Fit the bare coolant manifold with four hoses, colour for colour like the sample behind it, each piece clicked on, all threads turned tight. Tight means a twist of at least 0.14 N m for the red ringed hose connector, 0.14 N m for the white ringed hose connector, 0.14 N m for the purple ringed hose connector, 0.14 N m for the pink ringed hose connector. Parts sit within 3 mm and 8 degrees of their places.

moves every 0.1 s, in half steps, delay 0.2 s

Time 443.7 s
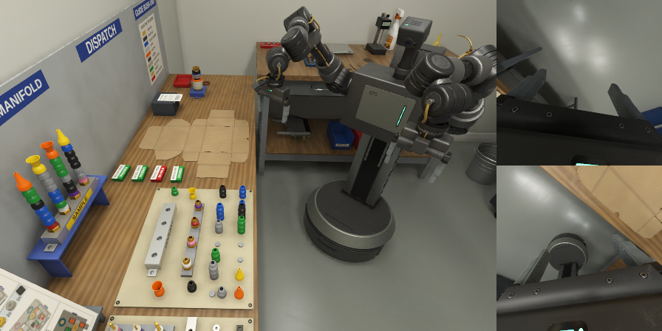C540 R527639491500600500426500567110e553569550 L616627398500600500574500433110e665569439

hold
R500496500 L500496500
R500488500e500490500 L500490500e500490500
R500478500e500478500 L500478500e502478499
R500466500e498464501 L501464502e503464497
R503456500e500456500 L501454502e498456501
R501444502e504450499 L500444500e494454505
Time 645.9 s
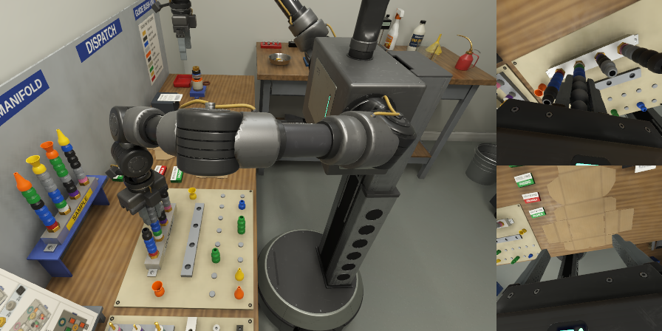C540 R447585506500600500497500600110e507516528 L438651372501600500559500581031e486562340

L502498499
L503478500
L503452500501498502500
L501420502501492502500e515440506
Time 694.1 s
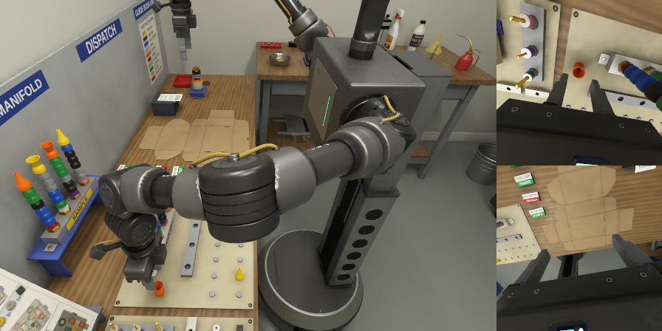C540 R447585506500600500497500600110e507516528 L446666336500600500501500600039e498571316

L500560500e494548502
L500536500e499538498
L503520500e502524496
L502506499
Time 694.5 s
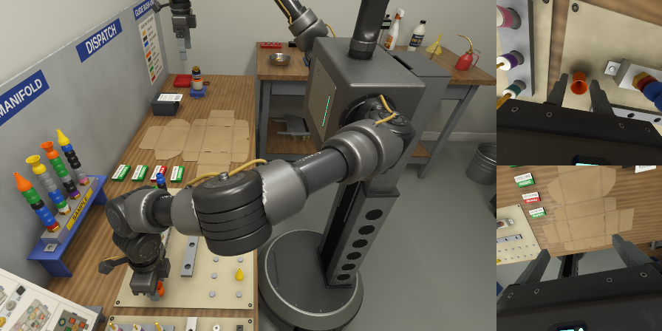C540 R447585506500600500497500600110e507516528 L446679336500600500501500600039e496580317

hold
hold
L500500500500500500479
hold
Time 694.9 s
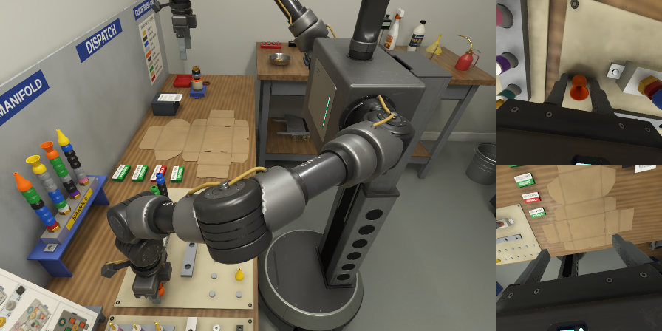C540 R447585506500600500497500600110e507516528 L446680335500600500501500600039e497581317

hold
hold
hold
hold
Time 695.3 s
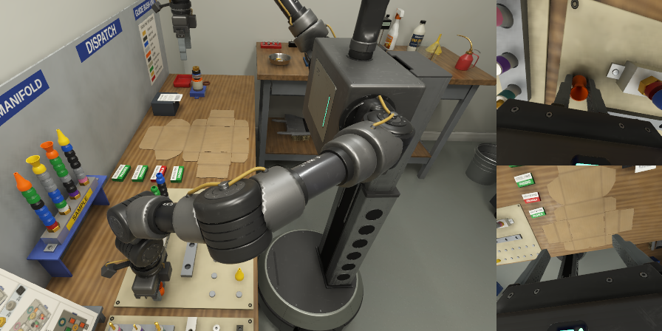C540 R447585506500600500497500600110e507516528 L446680335500600500501500600025e497581317

L501480502
L501456502500500500490
L498422501
L500398500
L500378500
L500370500
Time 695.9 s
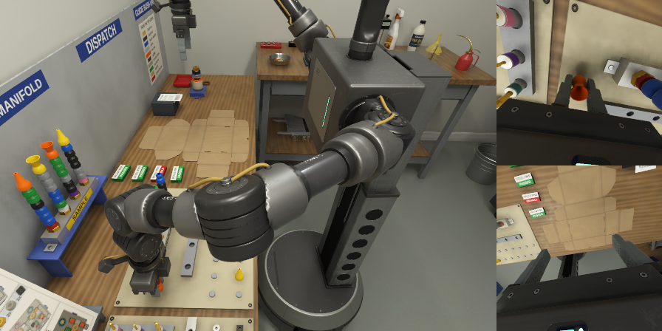C540 R447585505500600500497500600110e507516528 L446671336500600500501500600025e498574315

L501368502e515418506
L501370502e516406516
L501368502e516402523
L499374508e516406531
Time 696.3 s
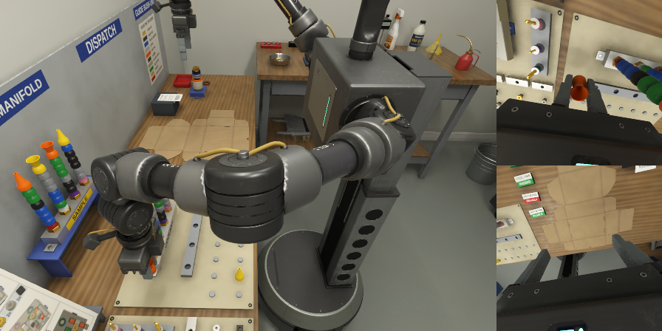C540 R447585505500600500497500600110e507516528 L446647336500600500501500600024e502558315

L494398539e503424544
L487432576e486440561
L483466608e472460573
L478484624e464476579
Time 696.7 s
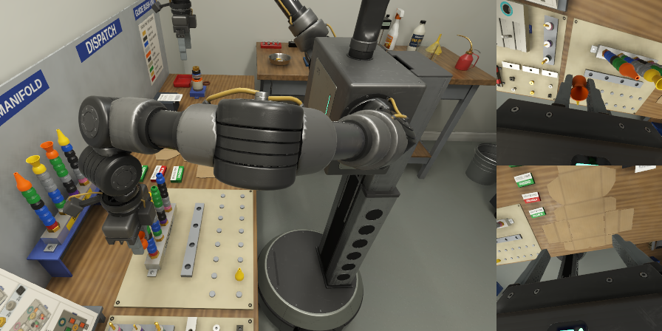C540 R447585505500600500497500600110e507516528 L446625340500600500501500600024e503543323

L479496632
L480498633
L481498630
L481502625
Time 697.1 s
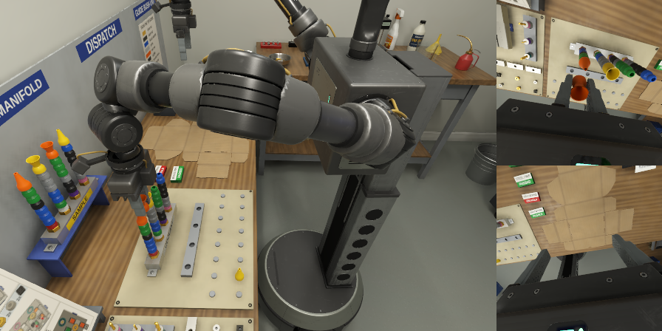C540 R447585506500600500497500600110e507516528 L442622363500600500501500600024e496540338

L485526595
L491548562
L496554527
L498542507
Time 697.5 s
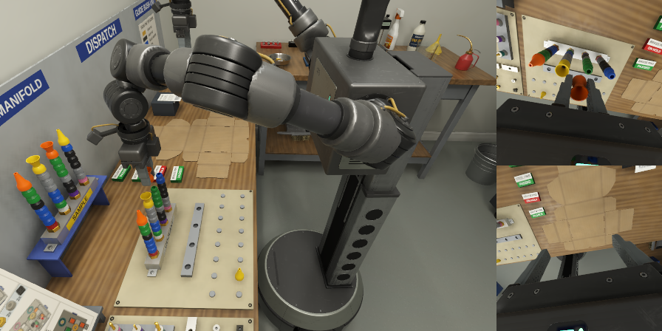C540 R447585506500600500497500600110e507516528 L439625384500600500501500600024e490544351

L500522497
hold
hold
hold
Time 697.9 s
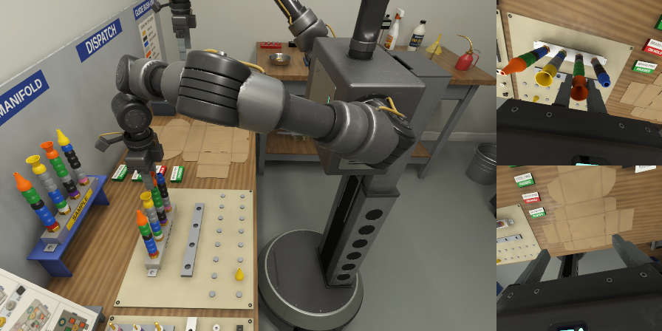C540 R447585505500600500497500600110e507516528 L439632386500600500501500600024e488547351

hold
L499516498
L499530498
L499538498
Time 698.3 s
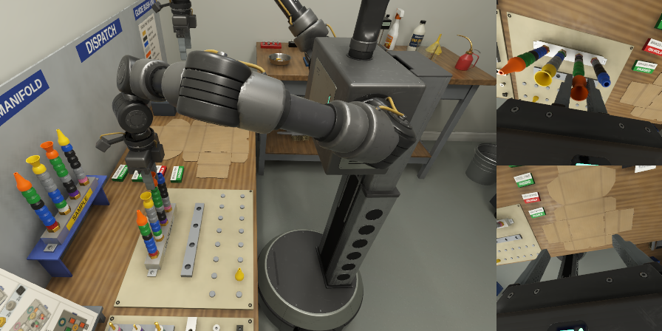C540 R447585506500600500497500600110e507516528 L439632386500600500501500600024e488547351

L499534498
L500534500
L500542500
L499540498
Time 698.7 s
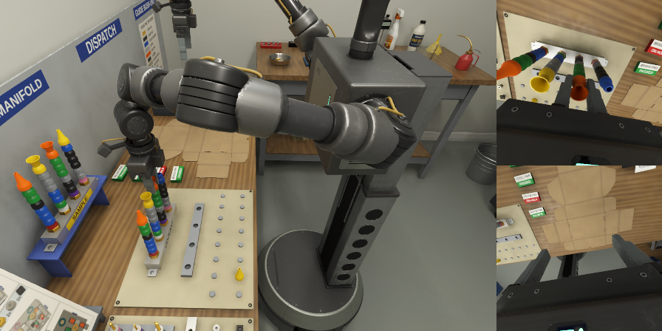C540 R448585506500600500497500600110e507516528 L439636386499600500501500600024e487550350

L497532497
L497516497
L499500498
L499496498
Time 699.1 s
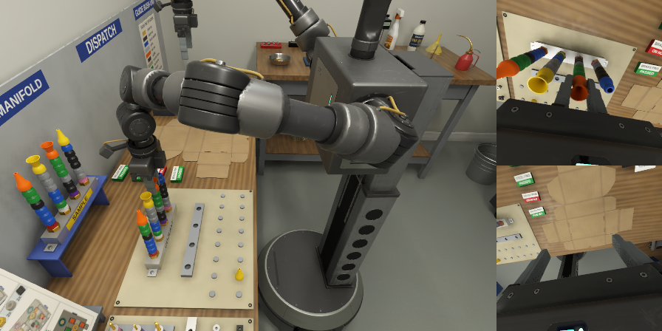C540 R448585506500600500497500600110e507516528 L439637386499600500501500600024e487551350

hold
L500496500
hold
hold
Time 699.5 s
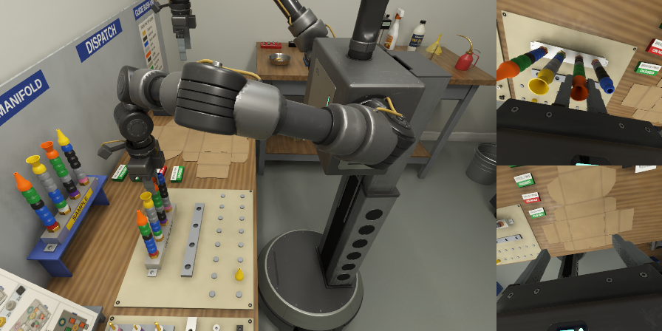C540 R447585505500600500497500600110e507516528 L439637386500600501501499600024e487550350

L500498500
L500500500500500500512
hold
hold
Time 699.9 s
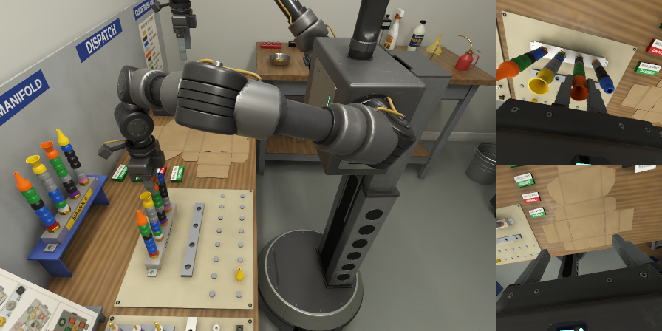C540 R447585506500600500497500600110e507516528 L439637386500600500501500600024e487550350

hold
L500496500
L500478500e506478508
L502454499e512464508
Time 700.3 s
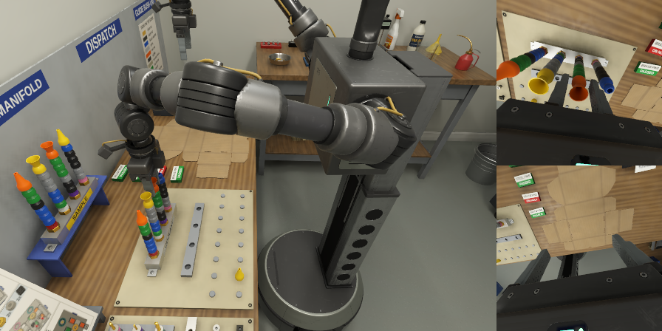C540 R447585506500600500497500600110e507516528 L439637386500600500501500600036e487550350

L509424495
L521412488500500500503
L547450469
L573506453
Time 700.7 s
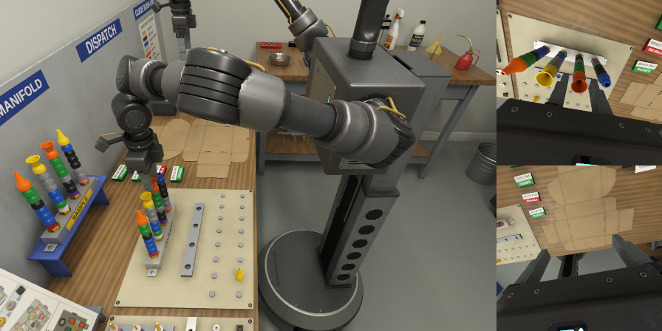C540 R447585506500600500497500600110e507516528 L439627385500600500501500600036e491542350

L588548440
L591556437
L592556439
L593554443
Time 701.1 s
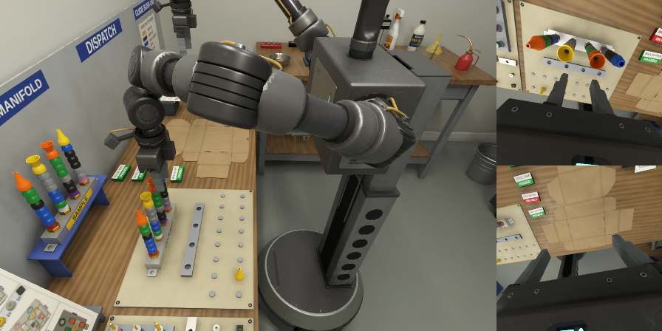C540 R447585506500600500497500600110e507516528 L452627377500600500501500600039e497543333

L593554443e543528417
L592554442
L591554440
L591554440
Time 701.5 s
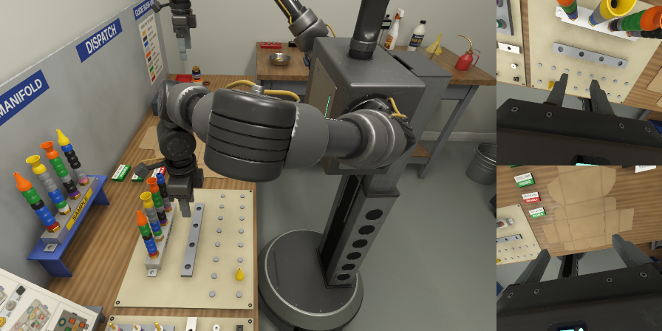C540 R447585506500600500497500600110e507516528 L470638365500600500501500600039e505549317

L594556441
L591554443
L580554449e549538446
L566554458
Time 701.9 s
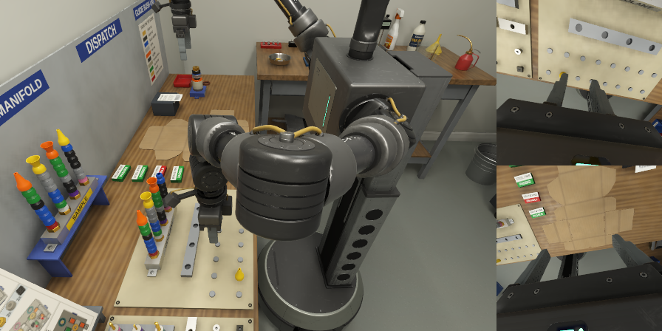C540 R447585505500600500497500600110e507516528 L487648354500600500501500600039e515557303

L541548474
L521538488
L505524496
hold
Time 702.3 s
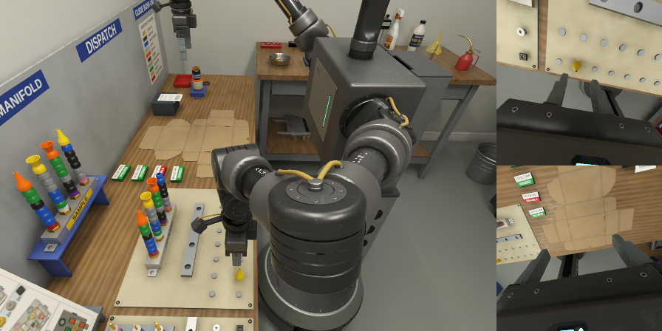C540 R447585505500600500497500600110e507516528 L498658347500600500501500600039e520563297

hold
hold
hold
L500522500
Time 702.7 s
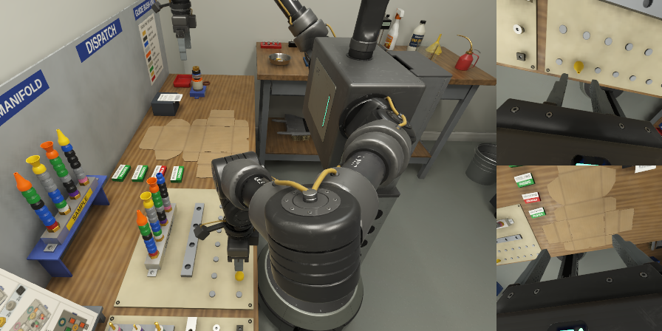C540 R447585506500600500497500600110e507516528 L498660347500600500501500600039e520564297

L499548498
L500576497e484562500
L500584497e486570499
L502576499
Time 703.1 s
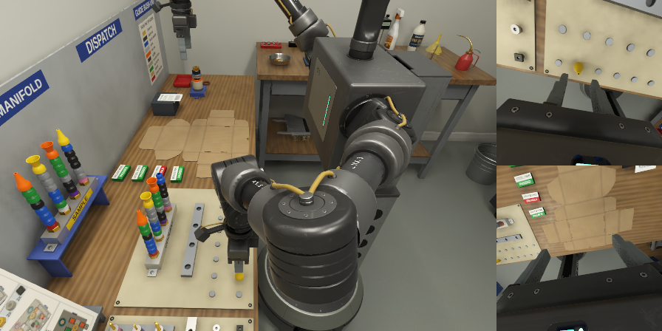C540 R447585506500600500497500600110e507516528 L498665347500600500501500600039e518569297

L500560500
L501536502
L500518503
L501506502
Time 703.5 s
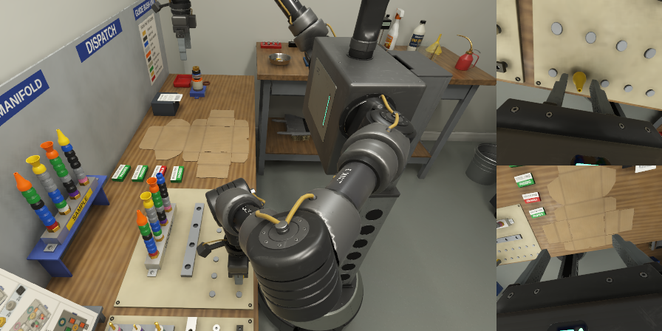C540 R447585505500600500497500600110e507516528 L498679346500600500501500600039e516579297

L500502500
hold
L500500500500500500479
hold
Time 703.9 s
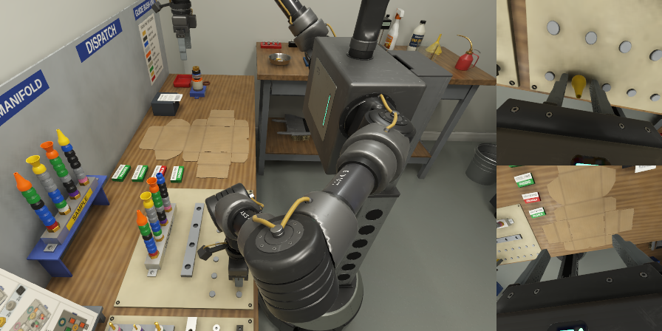C540 R447585506500600500497500600110e507516528 L498680347500600500501500600039e516580297

hold
hold
hold
L500498500500500500492
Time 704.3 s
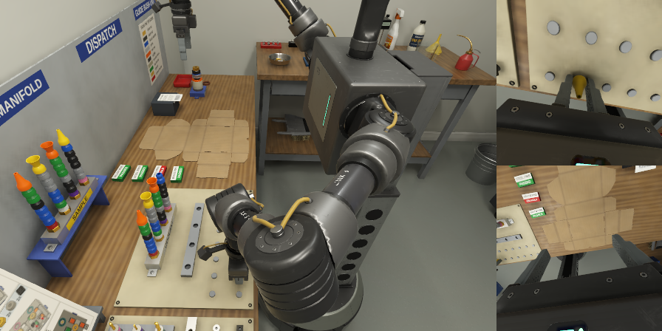C540 R447585506500600500497500600110e507516528 L498680347500600500501500600024e515580297

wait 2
L500500500
hold
L498492501
L497474503
L483454514
L464438532
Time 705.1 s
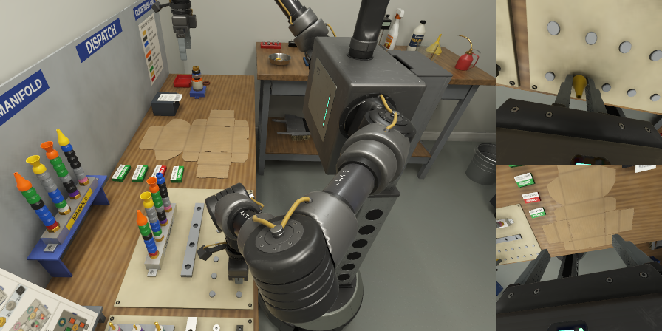C540 R447585505500600500497500600110e507516528 L498680347500600500501500600024e516578297

L446432550
L433428561
L430428563
L429430564e451440566
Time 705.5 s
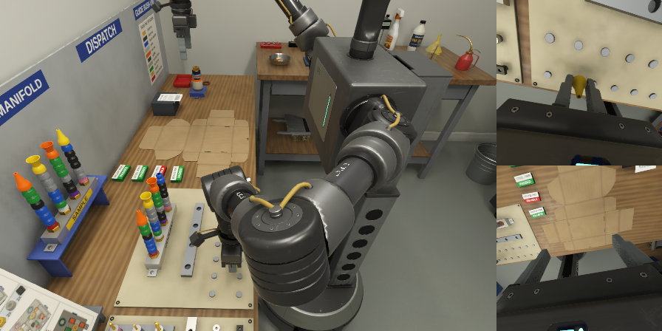C540 R447585505500600500497500600110e507516528 L491668353500600500501500600024e509570304

L430430563e455444568
L429428564
L430428563
L427430563
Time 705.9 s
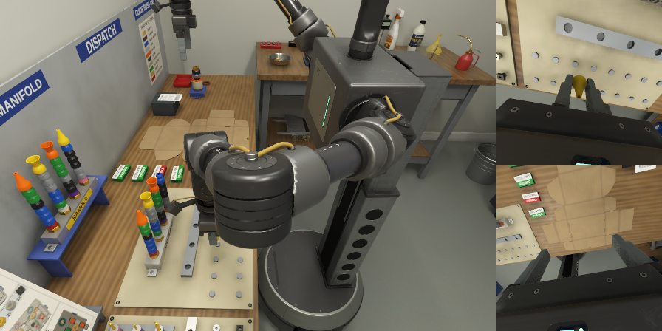C540 R447585505500600500497500600110e507516528 L477655365500600500501500600024e500560316

L429430564e471442578
L429428564e476434587
L429428564e480438589
L430428563
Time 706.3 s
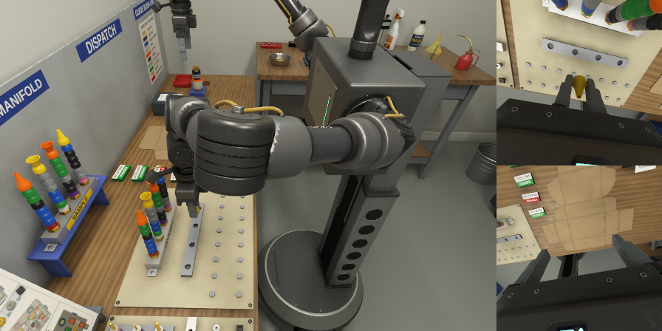C540 R447585505500600500497500600110e507516528 L464642377501600500501500600024e495550331

L427430563
L427430563e486458600
L429442562e490460607
L433458561
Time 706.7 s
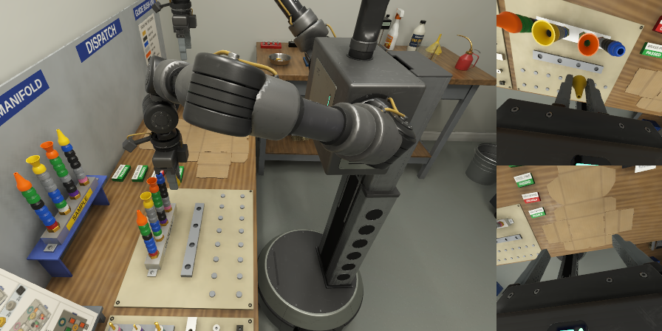C540 R447585506500600500497500600110e507516528 L451628389501600500501500600024e491542348

L449496548
L472538526
L491560505
L499554496
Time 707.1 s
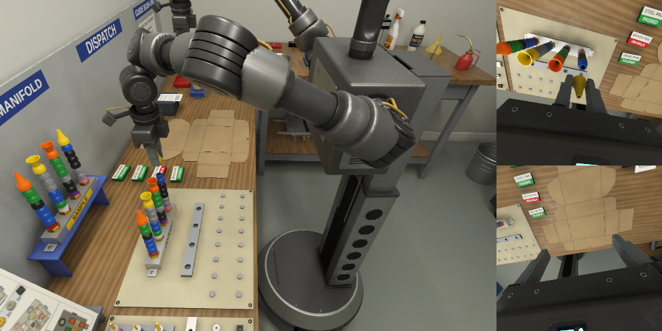C540 R447585506500600500497500600110e507516528 L439623400501600500501500600024e489541364

L502530496
L503514500
hold
hold
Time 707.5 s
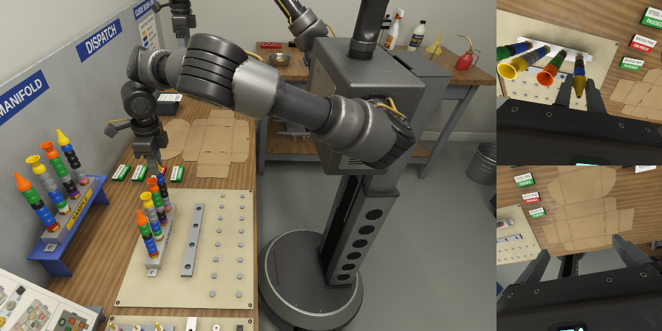C540 R447585505500600500497500600110e507516528 L439632399500600500501500600024e487545362

hold
hold
hold
L499498498
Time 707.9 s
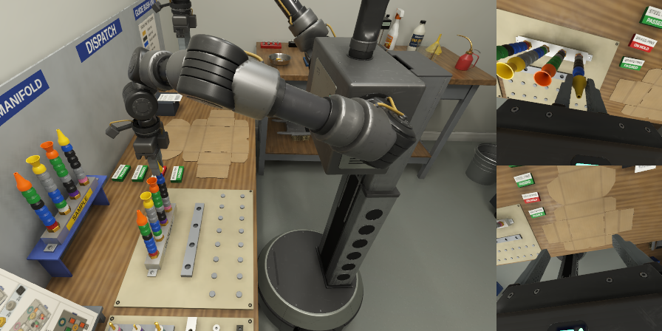C540 R447585506500600500497500600110e507516528 L439632400500600500501500600024e487545362

hold
hold
L502500499
hold
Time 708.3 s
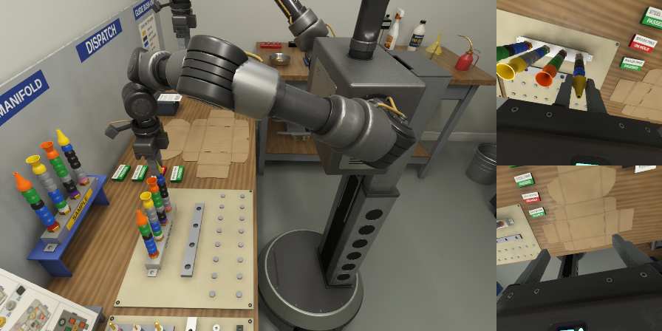C540 R447585506500600500497500600110e507516528 L439632399500600500501500600024e487545362

hold
L500514500500500500490
L498528501
L498538501
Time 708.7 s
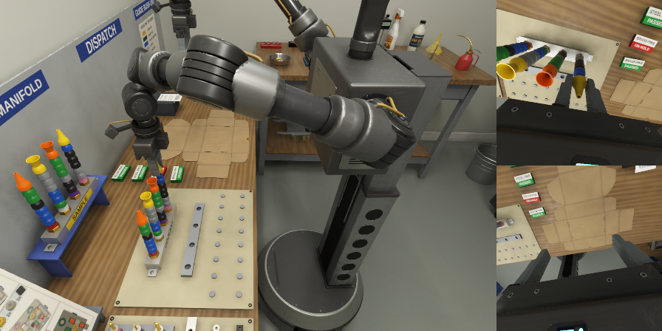C540 R447585505500600500497500600110e507516528 L439632399500600500501500600024e487545362

L500536500
L499532498
L499538498
L499534498
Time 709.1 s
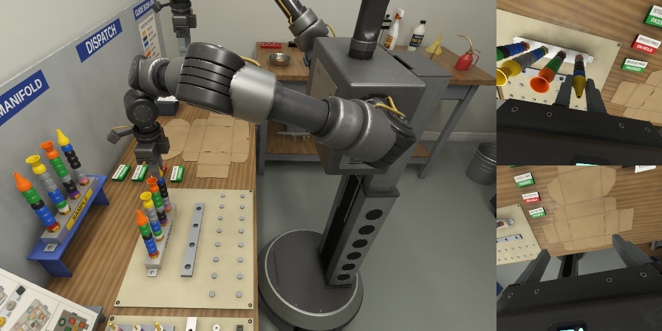C540 R448585506500600500497500600110e507516528 L439636399500600500501500600024e485549362

L499530498
L499516498
L499500498
L499496498
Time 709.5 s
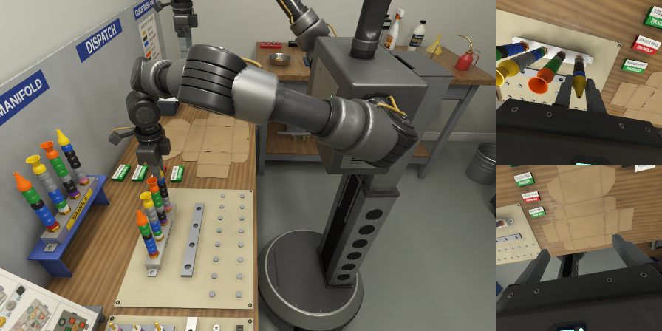C540 R448585506500600500497500600110e507516528 L439637400499600500501500600024e485549362

hold
hold
hold
hold
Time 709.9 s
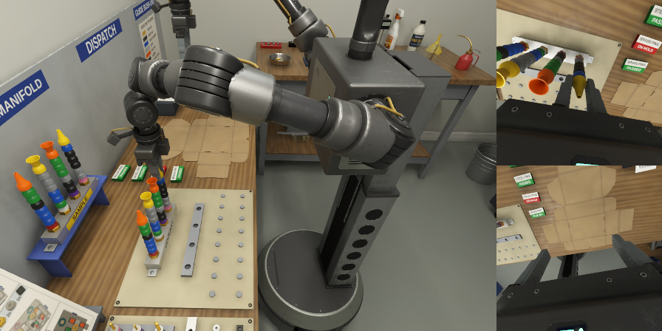C540 R447585506500600500497500600110e507516528 L439637399501600500501500600024e486549362

L499498498
L500498500498500501512
hold
hold
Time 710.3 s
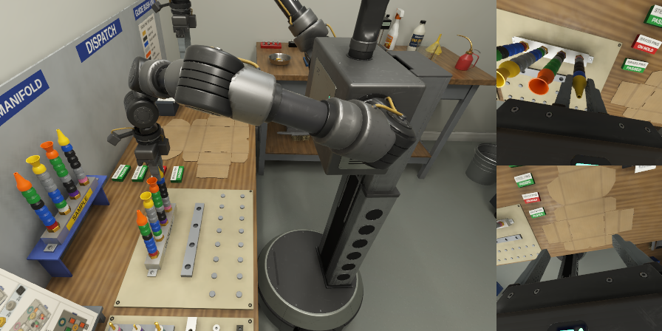C540 R447585506500600500497500600110e507516528 L439637399501600500501500600024e485549362

L500500500500502500500
L500498500
L500480500
L502454499
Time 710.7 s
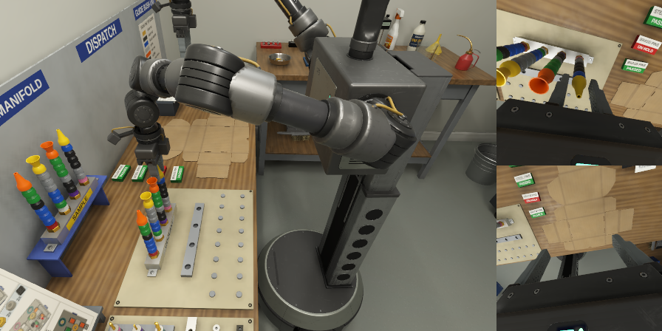C540 R447585506500600500497500600110e507516528 L439636399500600500501500600036e486548362

L507424496
L519410492500500500504
L549444480
L581492469
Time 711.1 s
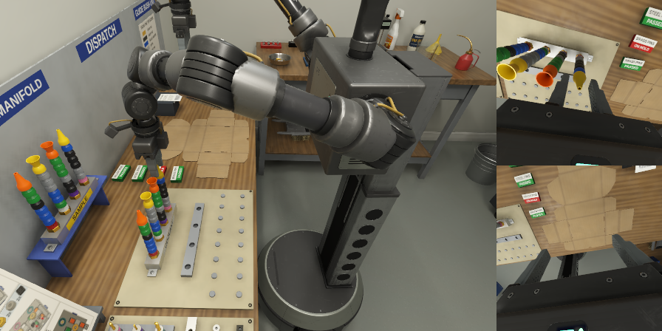C540 R447585506500600500497500600110e507516528 L439627399500600500502500600036e489541361

L600532458
L604540456
L604544456
L603544459
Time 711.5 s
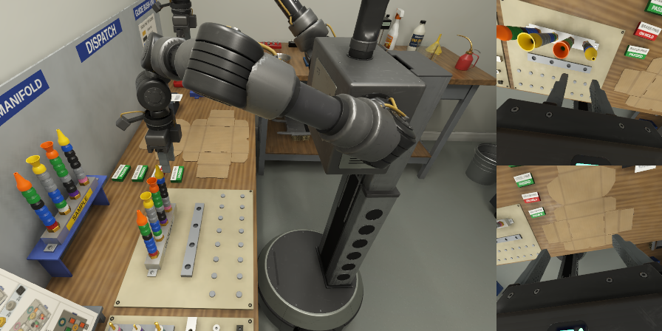C540 R447585506500600500497500600110e507516528 L454625393499600500502500600040e493540345

L606544459
L605542460e524518436
L603542459e525516440
L603542459e523518447
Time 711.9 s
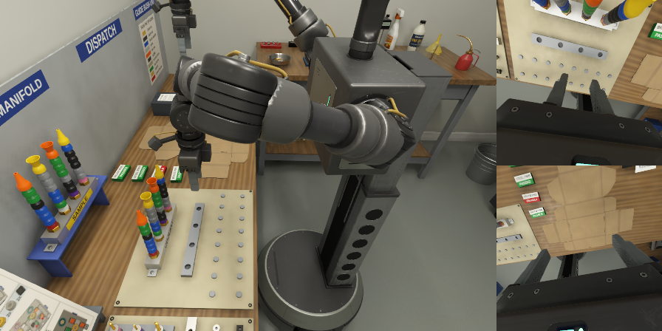C540 R447585506500600500497500600110e507516528 L473633385499600500502500600040e498544331

L594540463e519522453
L581536469e513520466
L555534478
L533530486
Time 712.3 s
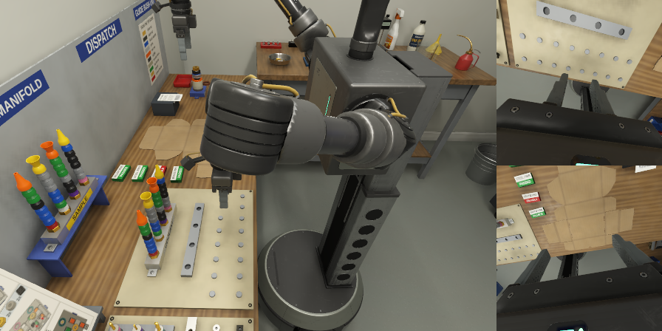C540 R447585505500600500497500600110e507516528 L491641378499600500502500600040e501547322

L513520494
hold
hold
hold
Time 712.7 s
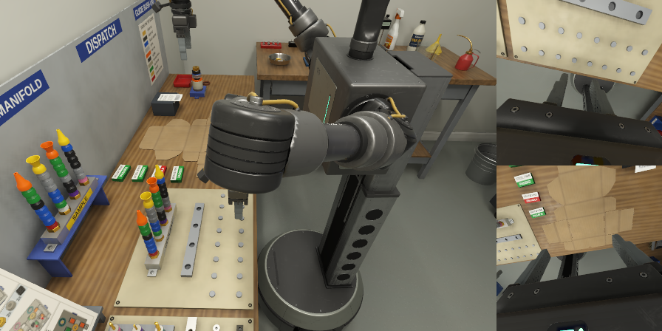C540 R447585505500600500497500600110e507516528 L497646375500600500502500600040e501550321

hold
hold
L498500501
hold
